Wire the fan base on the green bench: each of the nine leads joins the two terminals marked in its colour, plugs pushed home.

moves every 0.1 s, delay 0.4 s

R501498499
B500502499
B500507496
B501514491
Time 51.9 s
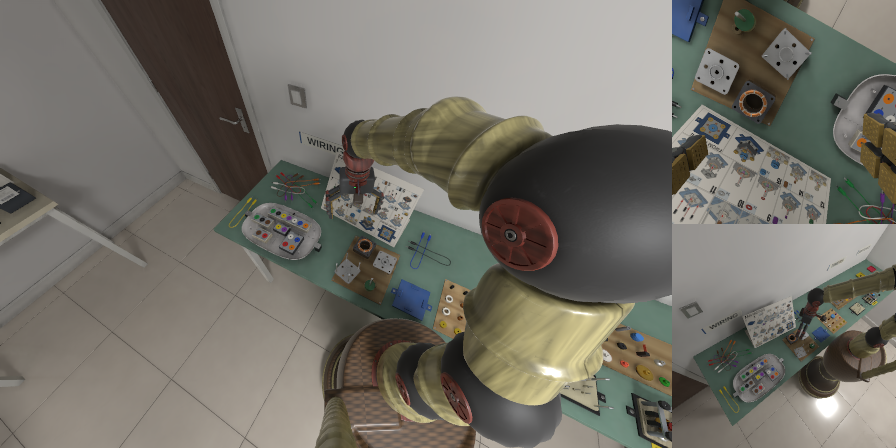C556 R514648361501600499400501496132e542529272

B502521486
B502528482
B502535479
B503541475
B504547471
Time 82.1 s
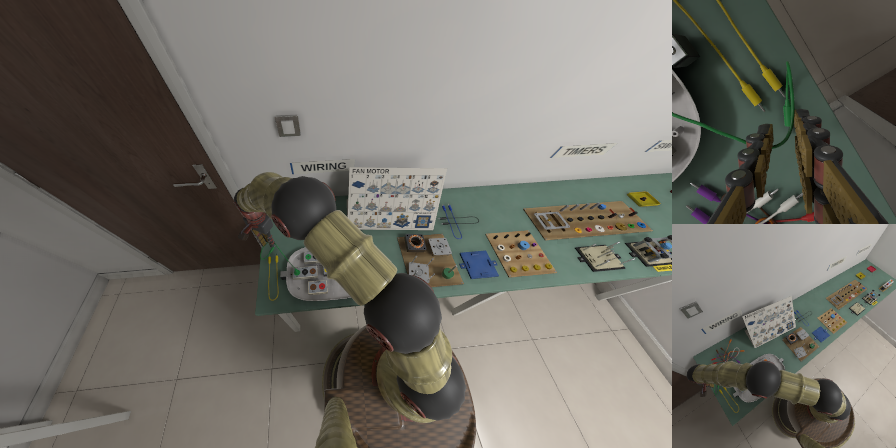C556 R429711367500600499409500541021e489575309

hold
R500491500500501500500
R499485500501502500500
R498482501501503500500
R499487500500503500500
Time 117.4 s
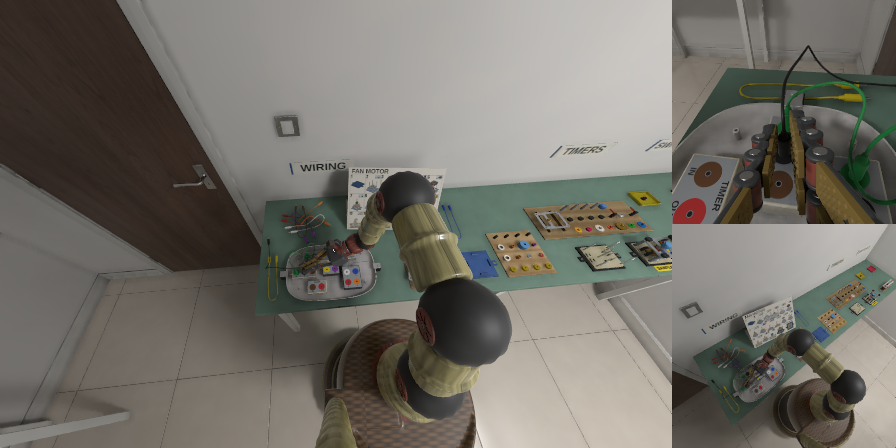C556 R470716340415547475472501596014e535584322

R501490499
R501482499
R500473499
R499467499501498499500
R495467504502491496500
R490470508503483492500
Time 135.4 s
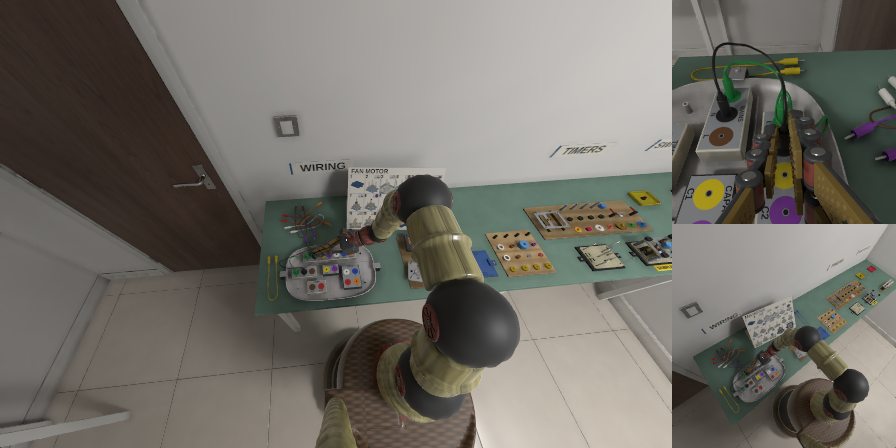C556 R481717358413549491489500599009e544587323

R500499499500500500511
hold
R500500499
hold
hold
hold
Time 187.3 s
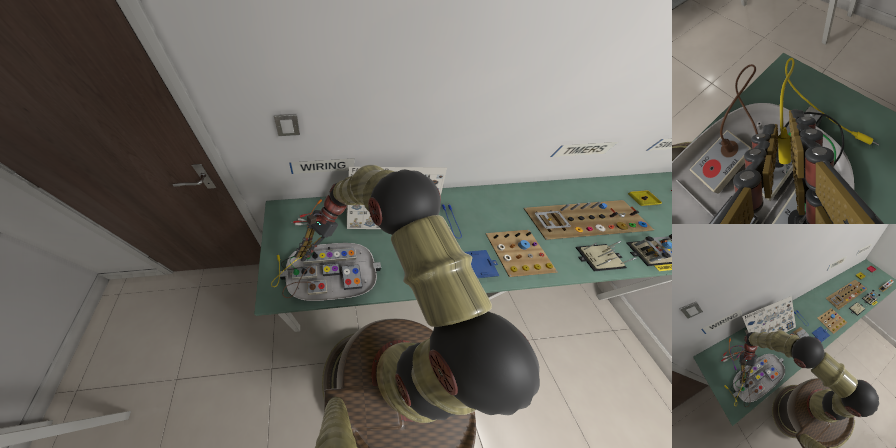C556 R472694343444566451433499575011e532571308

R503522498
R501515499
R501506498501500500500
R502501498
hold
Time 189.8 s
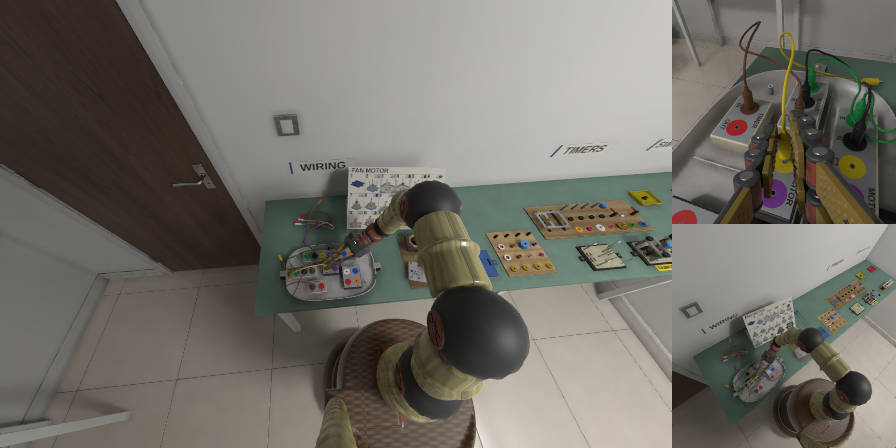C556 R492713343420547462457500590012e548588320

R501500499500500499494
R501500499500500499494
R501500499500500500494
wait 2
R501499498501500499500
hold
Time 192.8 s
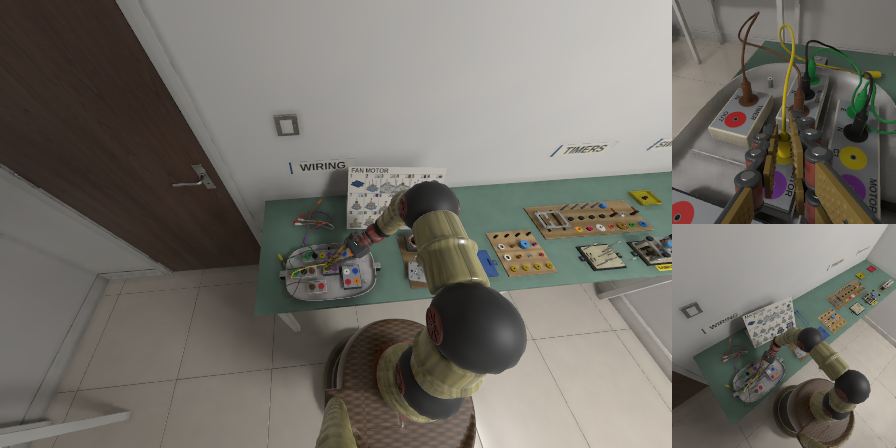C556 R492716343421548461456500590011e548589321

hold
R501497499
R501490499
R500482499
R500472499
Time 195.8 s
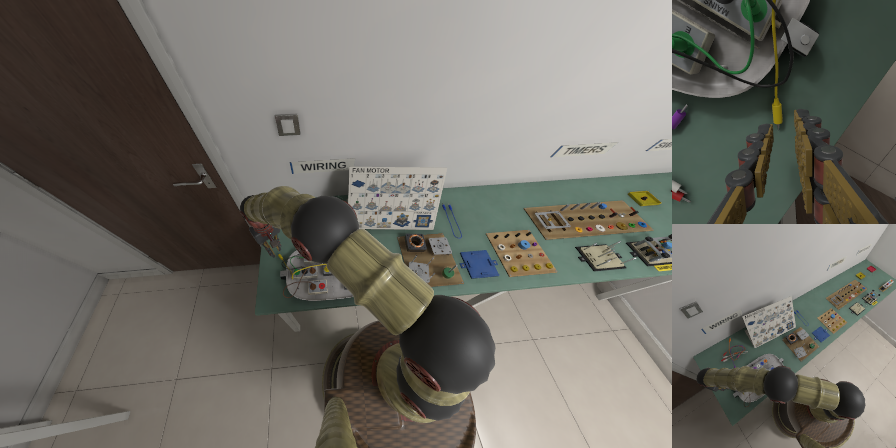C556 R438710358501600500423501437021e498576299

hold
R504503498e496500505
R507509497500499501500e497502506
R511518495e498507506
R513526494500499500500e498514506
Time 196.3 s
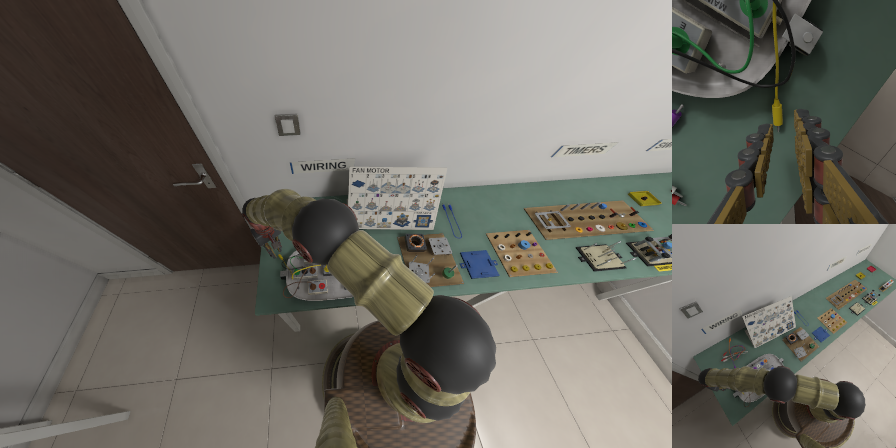C556 R438712358500600500423500437021e498578299

R509525496
R503521498
R500515499
R501510499
R501503499
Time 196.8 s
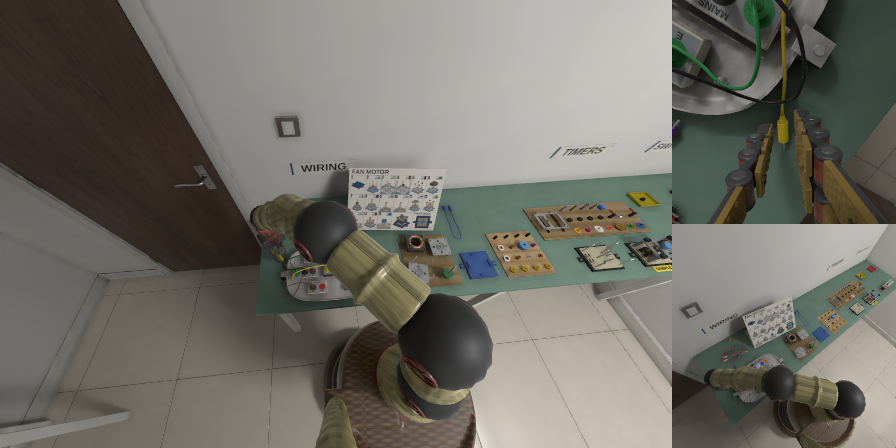C556 R441721356500600500423500436021e498581301

hold
hold
R501496499
R501495499
R501495499
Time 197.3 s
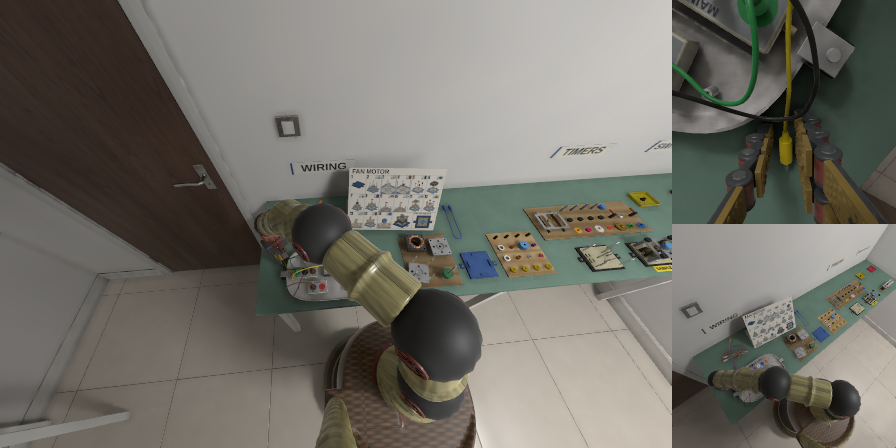C556 R442728356500600500423500436021e496585302

hold
hold
hold
R501498500500499500489
hold
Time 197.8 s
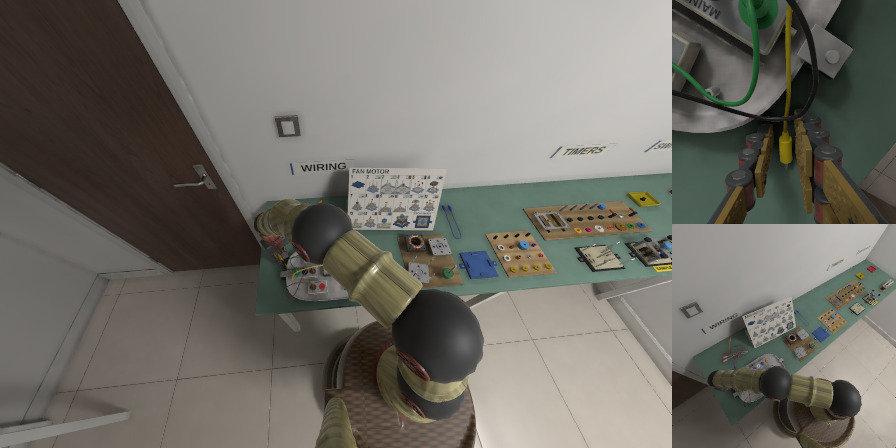C556 R442728356500600500423500436021e496585302

R501498499
hold
hold
hold
hold
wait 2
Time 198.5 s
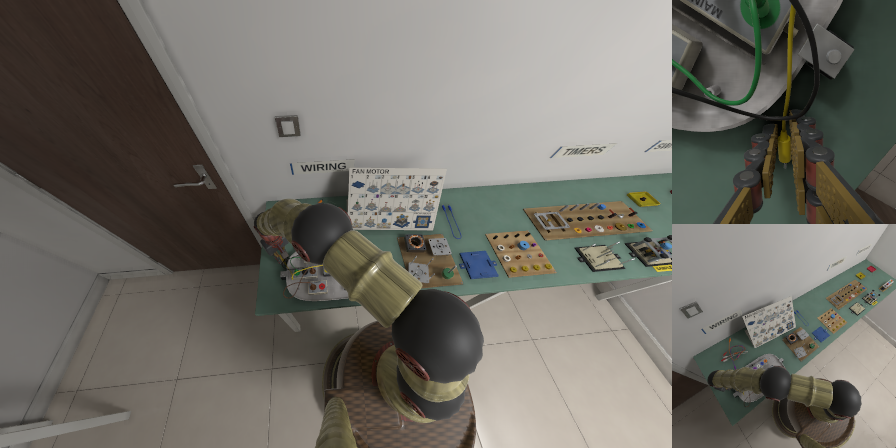C556 R442728356500600500424500435012e496585302

hold
R501495499
R501489499
R501482499
R501476499
R501476499
R501481499
R501490499
R501495499
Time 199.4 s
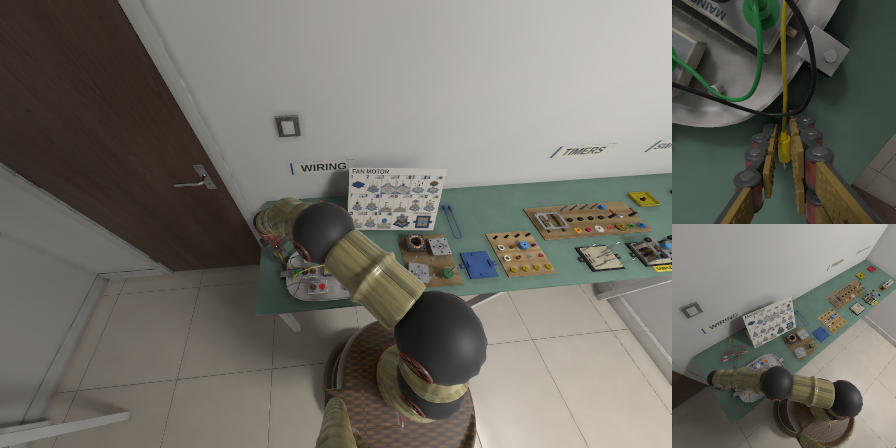C556 R442724356500600500424500435011e497582301

hold
hold
R503492499500503500500
R505485499499507500500
R507472499498514499500
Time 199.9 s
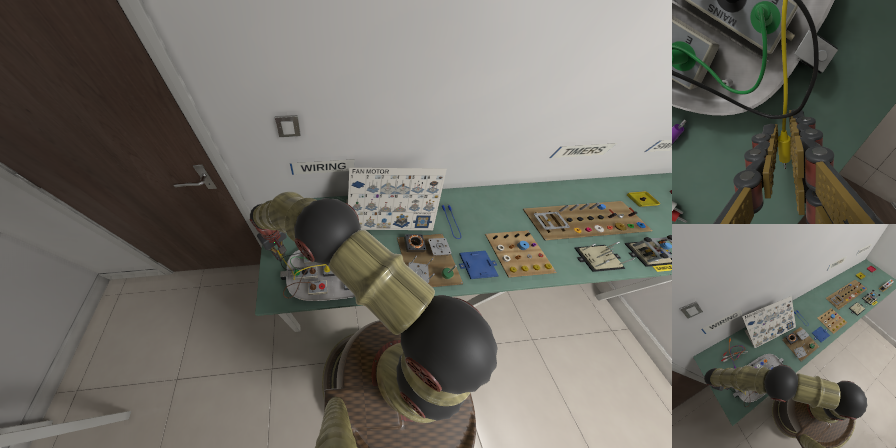C556 R442717356500600500424500435011e499578300

R511461498497520498500
R515449499495526497500
R520444499492531497500
R525447500489534498500
R530455500487535498500
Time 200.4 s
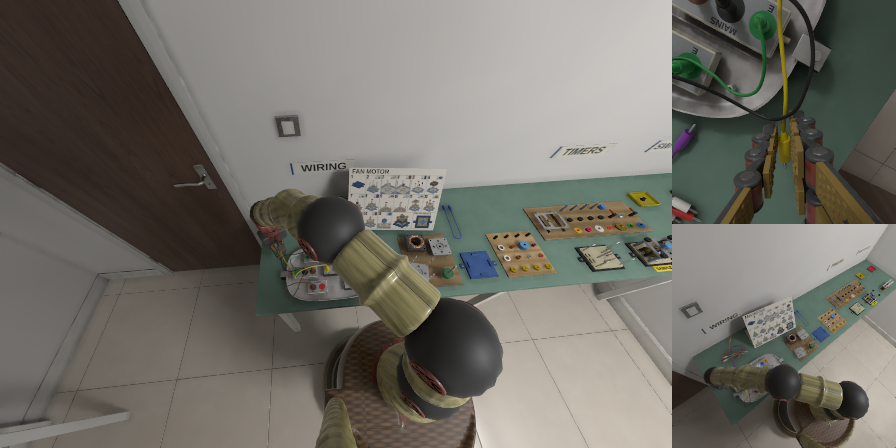C556 R444712356501600498418500443011e501575298

R535466500483535499500
R538474501481534501500
R541480501481533504500
R541480501482533506500
R541481499482533508500
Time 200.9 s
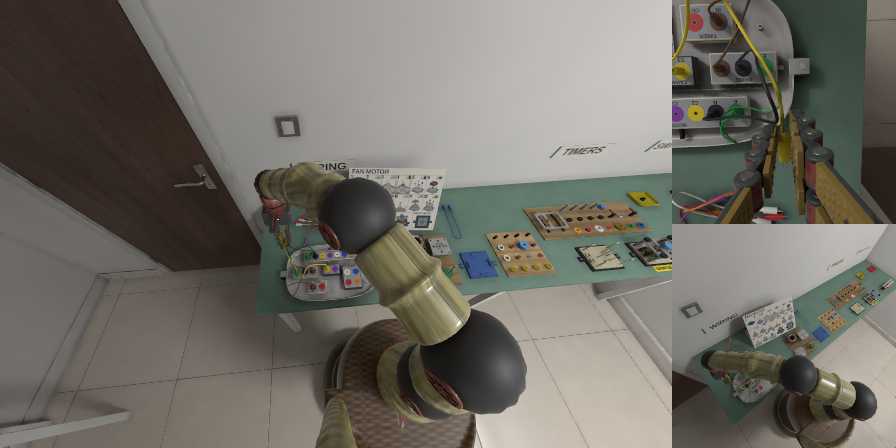C556 R454687356500599484400499494011e511563297

R539485499483532510500
R531500498483530513500
R521517498484527516500
R510536498485524519500
R503547498487520519500
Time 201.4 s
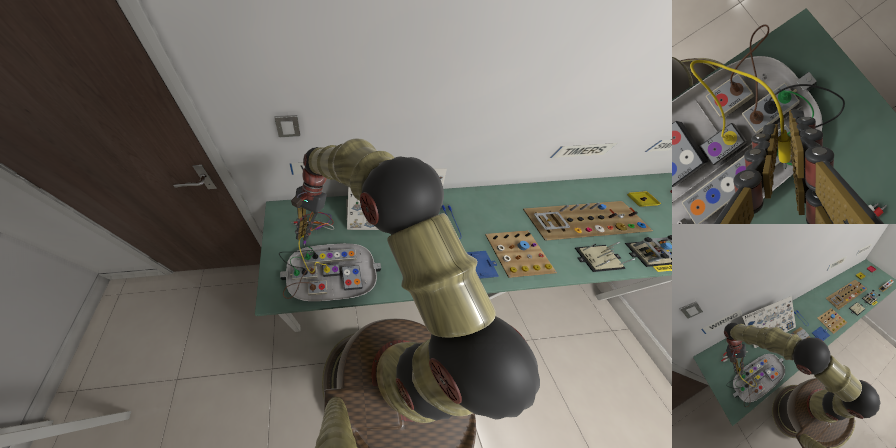C556 R473676357474588460415499553011e527559302

R500549497490514516500
R501545498494509511500
R502539498498505506500
R503532499
R503523499
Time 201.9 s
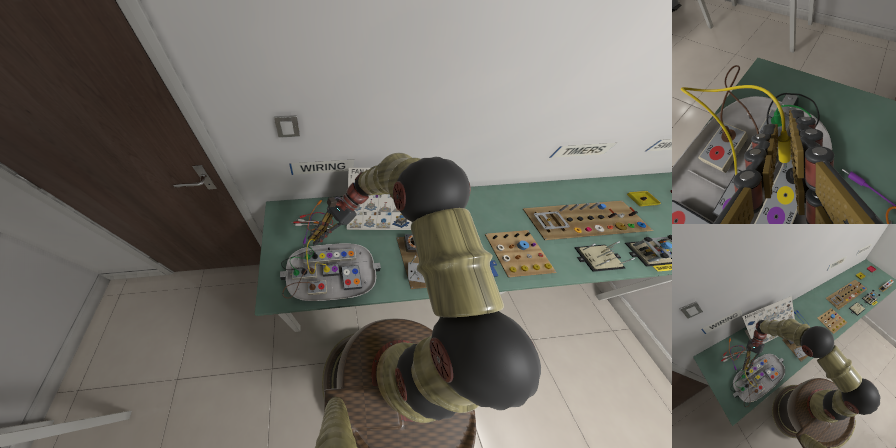C556 R482687356433562459448500586011e539568312

R503515499
R502506499
hold
R501498499
hold
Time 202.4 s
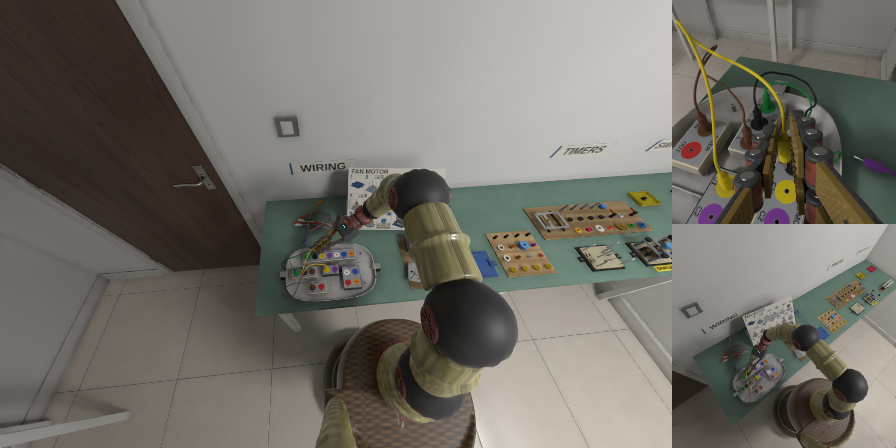C556 R482706356423552462456500590011e542584322

hold
hold
R506504502
R511510505
R508511504
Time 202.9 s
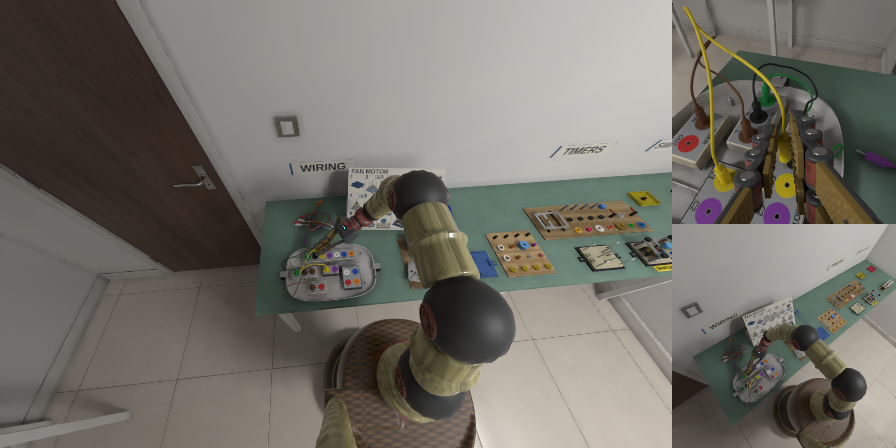C556 R483709356423552463456500590011e542585323

R502507501
R498504497
R498504496
R500504498
R501503499
R502501500
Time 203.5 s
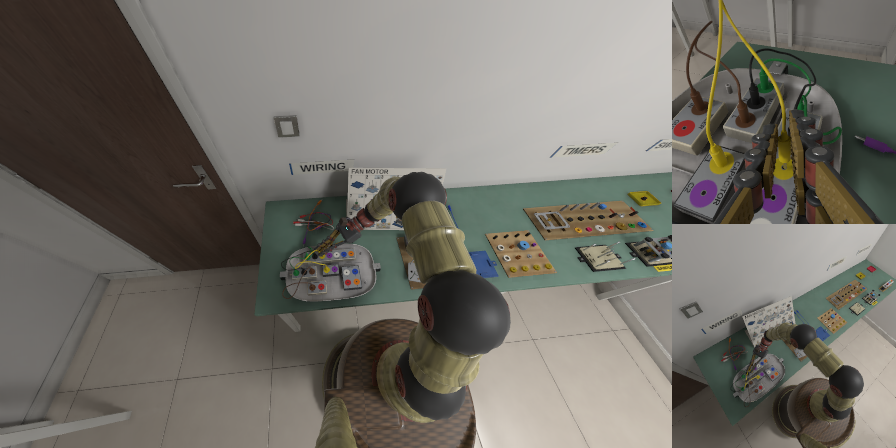C556 R485713357423552462456500590011e543588326

R503501500
R505501501
R506501501
R507500502
R506500502
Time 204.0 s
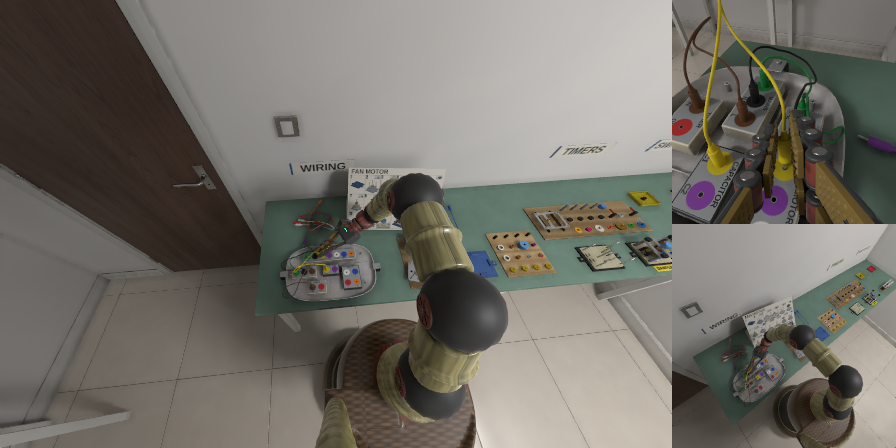C556 R484715357423552462456500590011e542590327

hold
hold
hold
hold
R502499499500500499494
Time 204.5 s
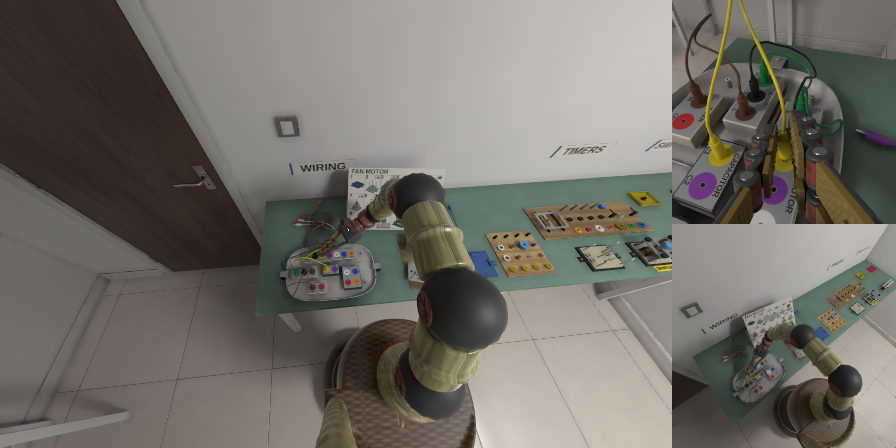C556 R486715358423552462456500590012e544590327

R502499499500500499494
R501499499500500500494
hold
Re500507494
Re499507493
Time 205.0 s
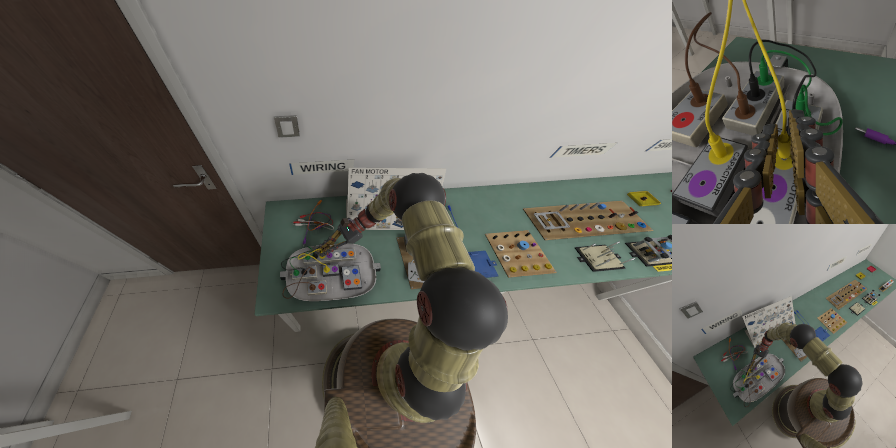C556 R487715358423552462456500590011e544590327

hold
hold
hold
hold
hold
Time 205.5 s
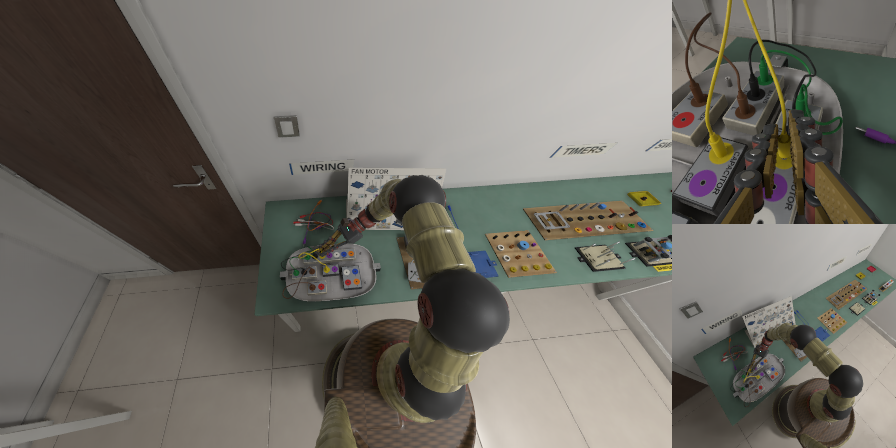C556 R487715358423552462456501590011e544591326

R501502499
R501506499
R501510499
R500512500
R500510500
hold
R500508499
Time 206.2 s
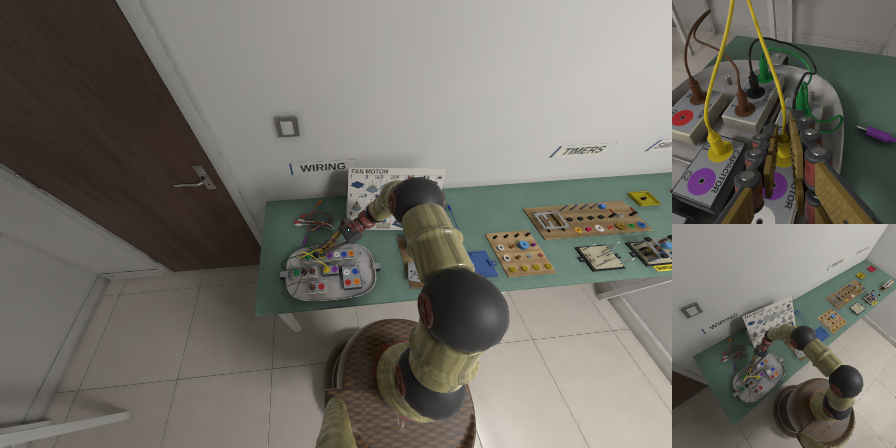C556 R487716359423551462456501590010e544592327

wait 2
R500505499
R500503499
R500500499
R500498499
R500497499
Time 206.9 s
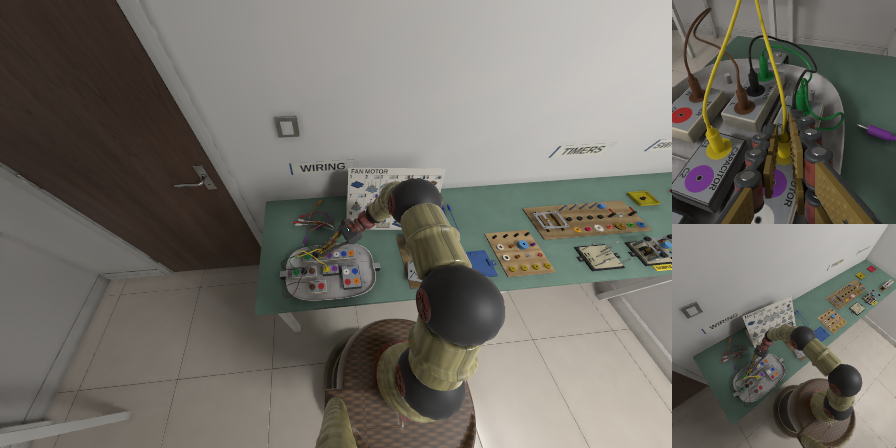C556 R486717360422550462456500590010e543595329

hold
R501497500
hold
R501497500501500500510
R501498500
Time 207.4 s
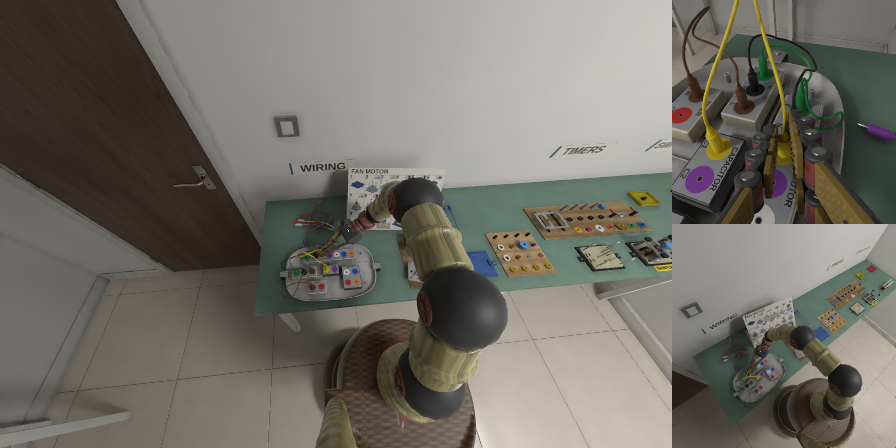C556 R487717359423552462456501590010e544593327

R501499500
hold
hold
hold
hold
hold
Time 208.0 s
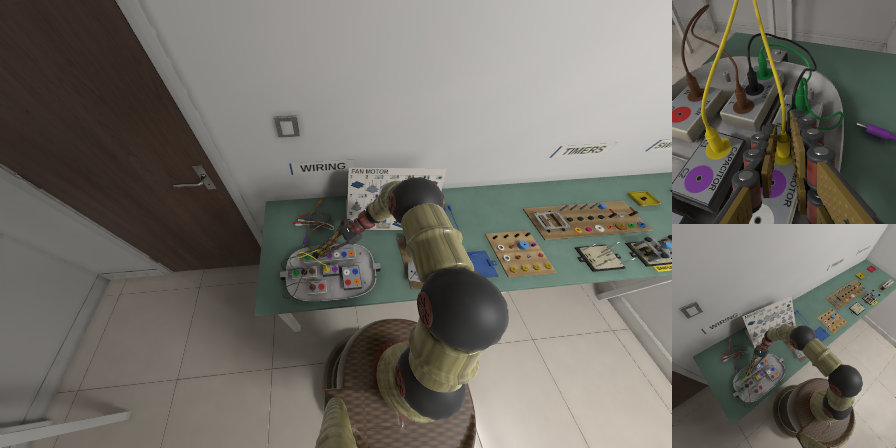C556 R487717359423552463456500590016e544593327

hold
R501492499
R501483499
R501473499500500500500
R501468498500499500500
R501471500501493499500
R501478500501485497500
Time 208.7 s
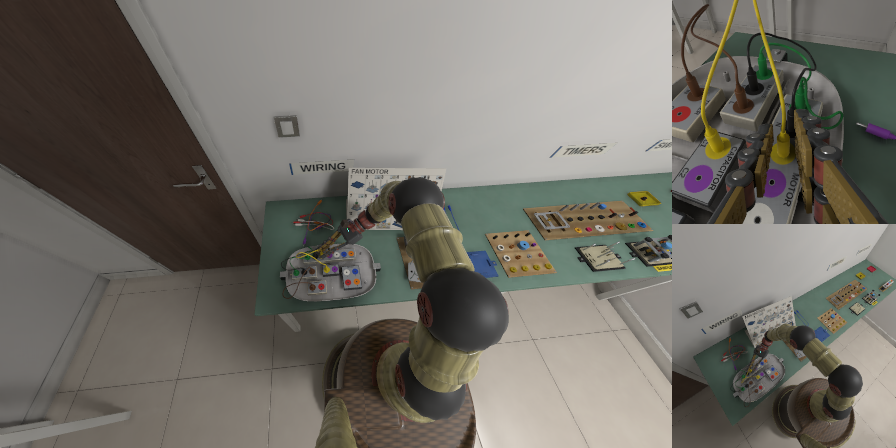C556 R487717358423552463456500590021e544592326

R501484502503475495500
R501485502505468494500
R501484502506464494500
R502484500507463494500
R502484499508463495500
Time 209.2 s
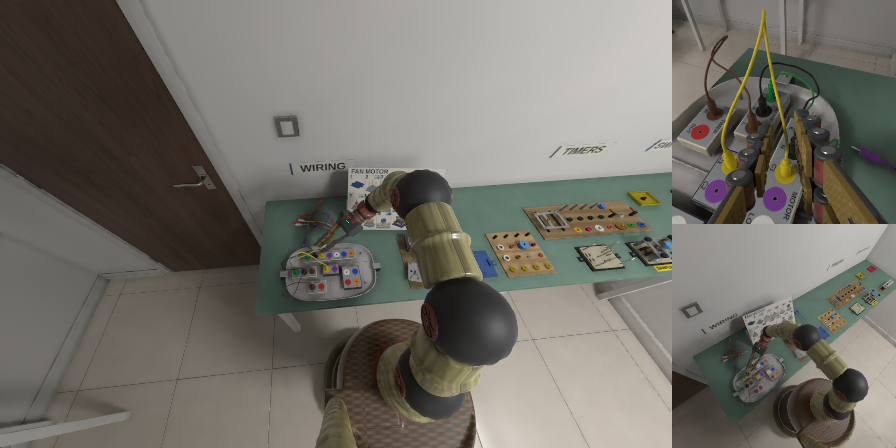C556 R487704359428554456448500585021e542584324

R503483499509463496500
R503484500509463498500
R502484500509463499500
R501485500509463500500
R500486500509463501500
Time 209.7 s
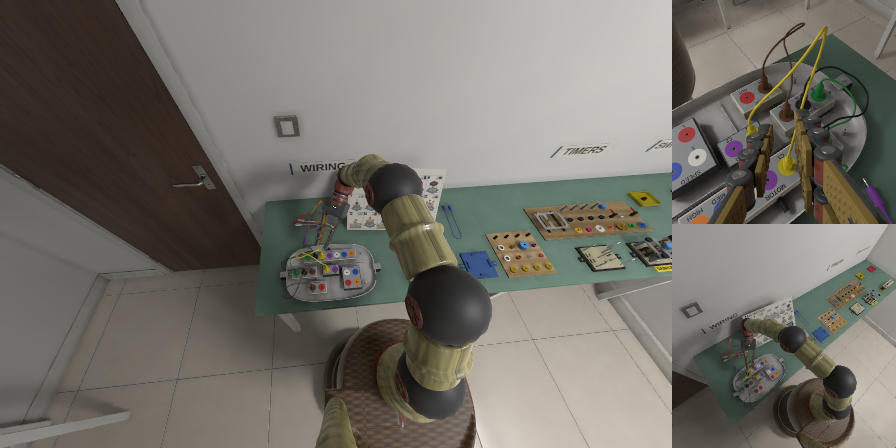C556 R488696360471566431408500539021e529584327

R499488500509463502500
R497490500508463503500
R495492502508463504500
R493494503507464506500
R491495504506464507500
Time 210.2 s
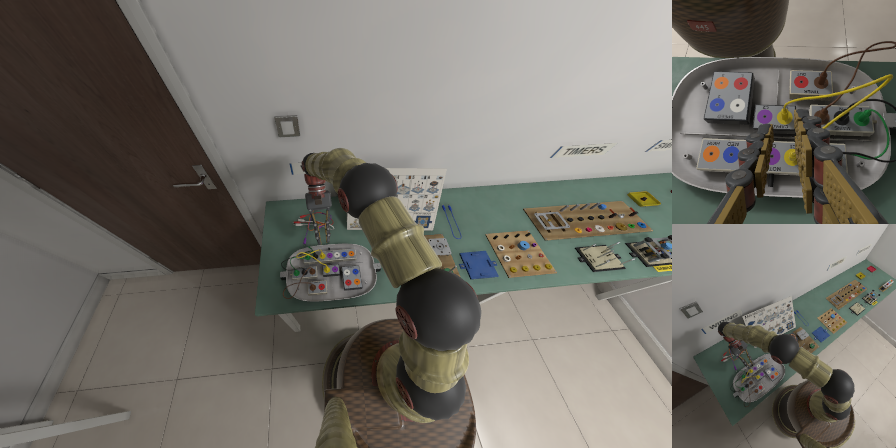C556 R488689361516578439403500475021e516579321

R490496505506464507500
R489497505505464507500
R489497505504464508500
R489498505502464509500
R490497506501464510500
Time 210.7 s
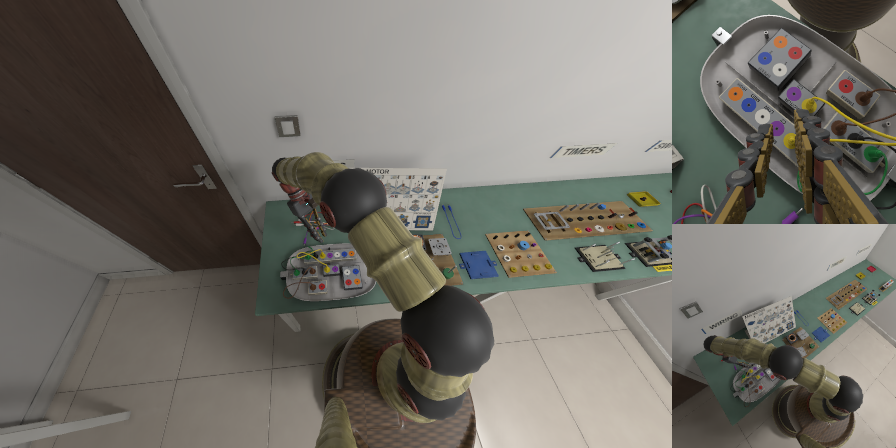C556 R485686363539587469439499421021e509571309

R490497506500464510500
R490497507500464509500
R489498507498464509500
R489497507497463508500
R489498507496463508500
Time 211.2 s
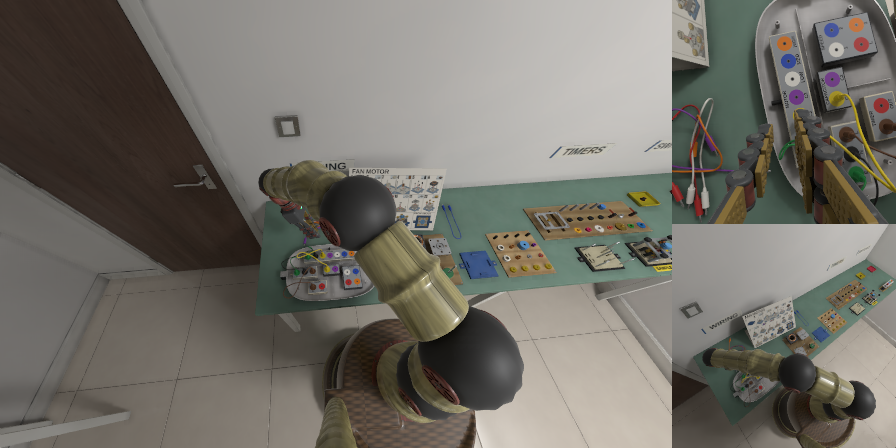C556 R479686366536593499500499400021e511563297

R488497507495464507500
R488497507493464506500
R489498508493464505500
R489498507493465505500
R489498506493467504500
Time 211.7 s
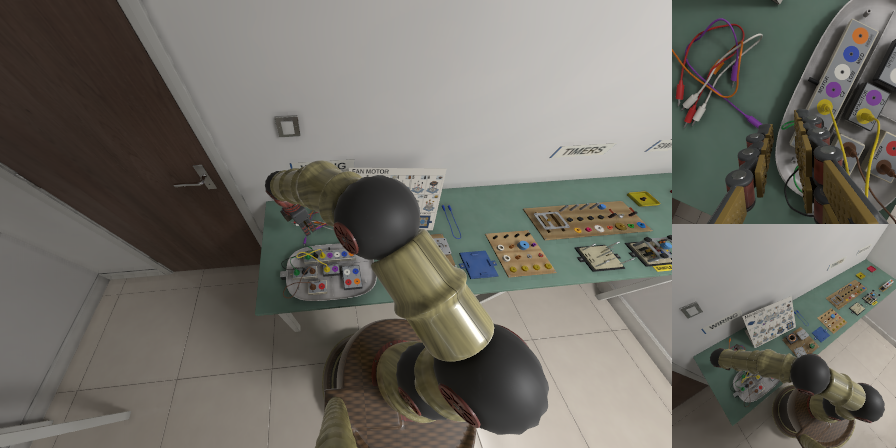C556 R473685370516598512562500421021e516558293

R491499505494474503500
R494502503496481501500
R497505501498489501500
R500508499
R502507498500499500500
